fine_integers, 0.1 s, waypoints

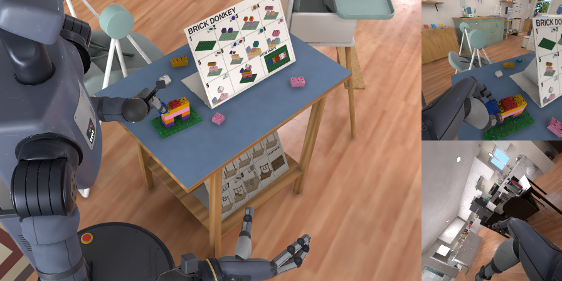R 495 -319 1153, 60 80 7, 80 -60 -5, 96, tips 15 -12 123, 21 106 124, 4 106 125, -13 107 122, -28 104 102. L 278 349 820, 53 25 -81, 40 -92 -2, 19, tips 16 -22 125, 15 -67 126, 7 -45 63, -10 -43 56, -22 -42 50. Base. Camera 330 -738 1936, 6 63 -77, 99 -11 -1
49451,-31859,115341,-16061,-7541,-16817,9600,1493,-1205,12306,2112,10564,12424,394,10632,12532,-1255,10668,12163,-2815,10436,10223,27832,34919,81987,-27986,-5807,-9051,1917,1606,-2187,12461,1487,-6737,12590,652,-4471,6317,-984,-4327,5573,-2194,-4178,5050,0,0,0

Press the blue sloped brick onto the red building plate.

49453,-31881,115326,-16063,-7541,-16815,9600,1492,-1200,12307,2113,10562,12425,393,10631,12533,-1256,10665,12164,-2815,10434,10224,27855,34935,81972,-27964,-5869,-9058,2828,1556,-1534,12361,1485,-7588,12492,652,-4421,6667,-984,-4077,5873,-2143,-4028,5350,4,5,4
